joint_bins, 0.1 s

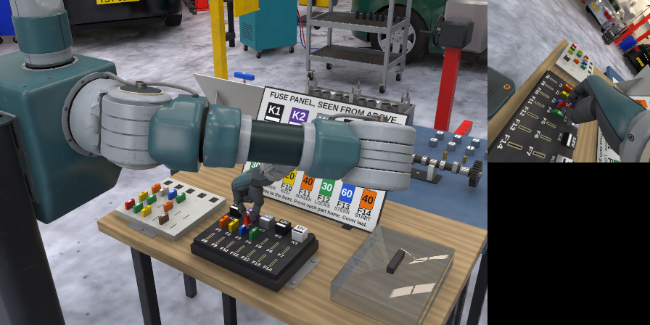R joints 75 57 -104 111 101 -39 -49, 412 -93 961, 0 1 -100, 1 100 1, 0, tips 15 38 124, 16 57 125, 7 45 63, -10 42 56, -22 42 51. Torso joints 833. Base. Camera -364 -674 1610, 70 53 -47, 59 -81 -4

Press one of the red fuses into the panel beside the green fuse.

125 131 129 125 131 127 121 0 128 128 128 128 128 128 128 128 128 128 128 128 128 128 128 128 128 128 128
